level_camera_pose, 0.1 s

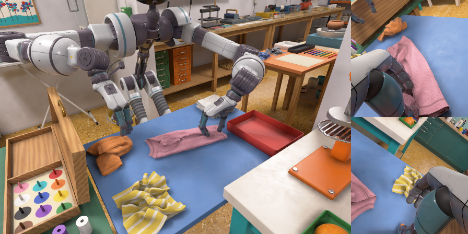R -215 428 665, -1 100 1, 56 1 -83, 50, tips 21 23 153, 29 93 155, 6 94 154. L 143 552 797, 0 100 0, 97 0 25, 39, tips 21 -29 153, 30 -87 154, 6 -89 154. Base. Camera 585, -2 51 86, 100 5 0
R446607416499600501556501417050t500500500i500500500m500500500 L536638449500600500597500525039t500500500i500500500m500500500 B500500500

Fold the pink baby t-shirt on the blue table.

Ri501500500 L536639449
